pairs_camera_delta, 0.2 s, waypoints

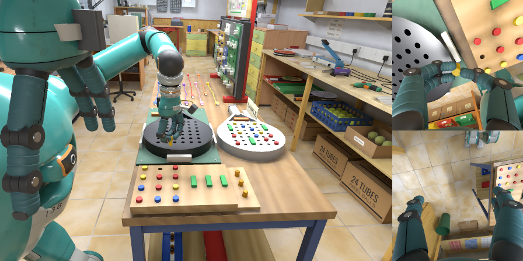R -129 20 255, -4 90 44, 4 -44 90, 126, tips 0 -75 146, 12 74 147, -12 74 147. L -80 30 761, -4 90 44, -42 38 -82, 6, tips 0 12 129, 12 -10 130, -12 -11 131. Base. Camera 445, 4 -90 -44

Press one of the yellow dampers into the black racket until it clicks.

R: position x=+0 y=+0 z=+0 rotation rx=-0.1 ry=+0.0 rz=+0.1 | L: position x=+17 y=-22 z=+44 rotation rx=+0.2 ry=+0.0 rz=+0.0 grip=-6 thumb thumb_x=+0 thumb_y=-7 thumb_z=-4 index index_x=+0 index_y=+5 index_z=-3 middle middle_x=+0 middle_y=+8 middle_z=-4
